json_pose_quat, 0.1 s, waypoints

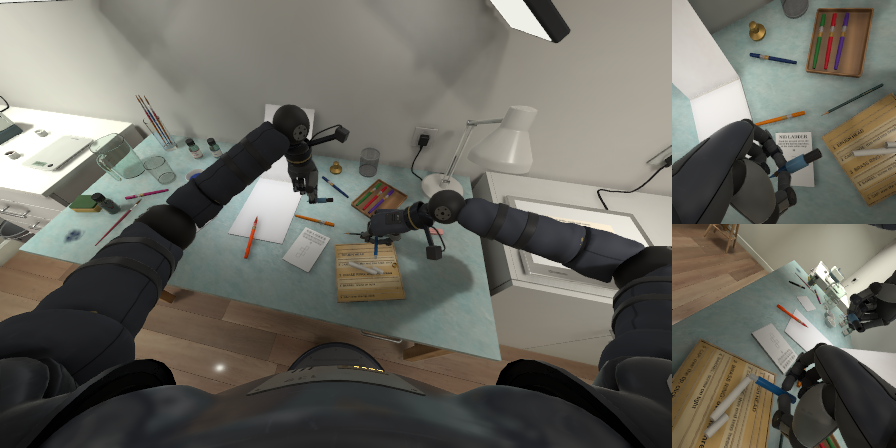R 441 -114 143, 8 8 -99, 16 98 9, 0, tips 17 37 105, 19 58 107, 7 45 63, -10 43 56, -22 42 51. L 515 60 225, -57 -9 -81, -82 -3 58, 0, tips 17 -36 106, 19 -56 108, 6 -45 63, -10 -43 56, -21 -39 52. Base. Head 0 55. Camera 122 0 700, 57 0 -82, 0 -100 0
{"right": {"position": [0.441, -0.114, 0.143], "rotation": [0.036, 0.084, 0.995, 0.045], "gripper": 0.000, "thumb": [0.017, 0.037, 0.105], "index": [0.019, 0.058, 0.107], "middle": [0.007, 0.045, 0.063], "ring": [-0.010, 0.043, 0.056], "little": [-0.022, 0.042, 0.051]}, "left": {"position": [0.515, 0.060, 0.225], "rotation": [0.242, 0.694, -0.652, -0.186], "gripper": 0.000, "thumb": [0.017, -0.036, 0.106], "index": [0.019, -0.056, 0.108], "middle": [0.006, -0.045, 0.063], "ring": [-0.010, -0.043, 0.056], "little": [-0.021, -0.039, 0.052]}, "base": [0.000, 0.000, 0.000], "head": [0.001, 0.967]}

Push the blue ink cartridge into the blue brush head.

{"right": {"position": [0.451, -0.104, 0.163], "rotation": [0.074, 0.221, 0.970, 0.073], "thumb": [0.018, 0.042, 0.103], "index": [0.019, 0.053, 0.105], "ring": [-0.011, 0.043, 0.055]}, "left": {"position": [0.516, 0.060, 0.224], "rotation": [0.245, 0.692, -0.654, -0.182], "thumb": [0.018, -0.041, 0.103], "index": [0.020, -0.050, 0.105], "middle": [0.006, -0.044, 0.064], "ring": [-0.010, -0.042, 0.056], "little": [-0.020, -0.039, 0.053]}, "base": [0.000, 0.000, 0.001]}
